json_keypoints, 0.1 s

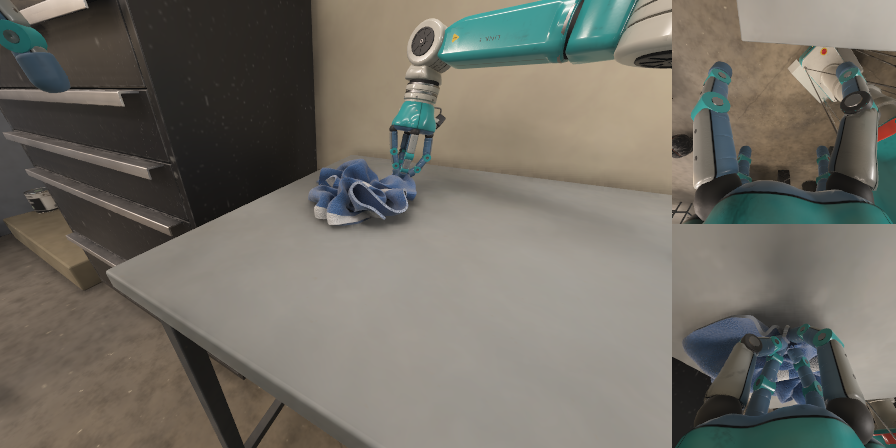R 588 -330 849, -5 20 -98, -90 42 13, 6, tips 0 -4 121, 16 0 123, 0 15 125, -5 0 127. L 369 137 1006, 0 1 -100, -1 -100 -1, 126, tips 0 73 123, 73 0 123, 0 -73 123, -73 0 123. Base. Head -20 29. Camera 163 -31 997, 82 -30 -48, -34 -94 0
{"right": {"points": [594.5, -353.3, 966.0, 599.8, -335.4, 846.8, 576.3, -324.3, 850.3], "thumb": [0.0, -4.5, 120.5], "index": [15.8, 0.0, 122.7], "middle": [0.0, 15.1, 125.0], "ring": [-5.2, 0.0, 127.1]}, "left": {"points": [369.6, 136.8, 1125.7, 368.1, 64.4, 1005.2, 369.9, 210.5, 1006.1], "thumb": [0.0, 72.8, 122.7], "index": [72.9, 0.0, 123.3], "middle": [0.0, -72.7, 123.0], "ring": [-72.7, 0.0, 123.2]}, "base": [0.0, 0.0, 0.000], "head": [-0.350, 0.500]}

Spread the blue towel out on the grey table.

{"right": {"points": [591.1, -354.0, 984.4, 593.5, -334.6, 865.6, 575.4, -326.1, 868.3], "thumb": [0.0, 1.4, 116.8], "index": [0.1, 0.0, 114.4], "middle": [0.0, -6.4, 112.7], "ring": [19.2, 0.0, 112.5]}, "left": {"points": [369.7, 136.8, 1125.4, 368.2, 64.5, 1005.0, 370.0, 210.5, 1005.9], "thumb": [0.0, 73.2, 123.4], "index": [72.8, 0.0, 123.3], "middle": [0.0, -73.1, 123.4], "ring": [-72.4, 0.0, 123.4]}, "base": [0.0, 0.0, -0.001], "head": [-0.349, 0.500]}
